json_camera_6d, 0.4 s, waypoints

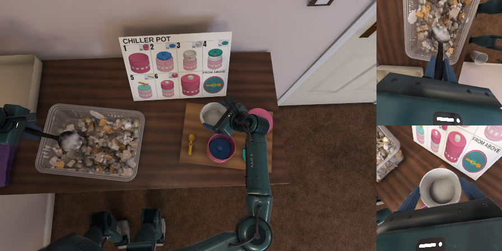R 99 -40 911, -50 -19 84, 62 -76 19, 97. L -494 24 786, 8 26 96, -13 96 -25, 19. Base. Camera 1904, 0 -26 -97
{"right": {"position": [0.099, -0.040, 0.911], "rotation": [-0.604, -0.618, -0.503, 0.619, -0.761, 0.193], "gripper": 0.097}, "left": {"position": [-0.494, 0.024, 0.786], "rotation": [0.988, 0.105, -0.109, -0.129, 0.960, -0.247], "gripper": 0.019}, "base": [0.000, 0.000, 0.000]}

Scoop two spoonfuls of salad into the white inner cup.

{"right": {"position": [-0.010, 0.002, 0.899], "rotation": [-0.601, -0.618, -0.507, 0.615, -0.763, 0.200], "gripper": 0.088}, "left": {"position": [-0.494, 0.024, 0.786], "rotation": [0.987, 0.109, -0.115, -0.135, 0.961, -0.243], "gripper": 0.009}, "base": [0.000, 0.000, 0.000]}
